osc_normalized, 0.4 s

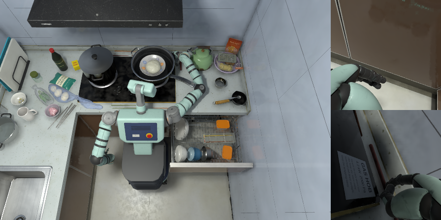R 777 -269 802, 29 -4 -96, 80 56 22, 0, tips 28 66 79, 25 94 101, 5 34 54. L 34 389 349, 79 8 -61, 48 -70 53, 81, tips 13 10 103, 18 -89 104, 3 -89 105. Base. Camera -485 -166 2390, 42 0 -91, 0 -100 0

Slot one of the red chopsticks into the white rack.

[-0.026, -0.067, 0.024, 0.003, 0.000, -0.096, 1.00, 0.000, 0.000, 0.000, -0.001, -0.006, 0.001, 0.000, 0.000, 0.000, 0.000, 0.000, 0.000, 0.000, 0.000, 0.000, -1.00, 0.000, 0.000, 0.000, 0.000, 0.000, 0.000, 0.000, 0.000, 0.000, 0.000, 0.000, 0.000]
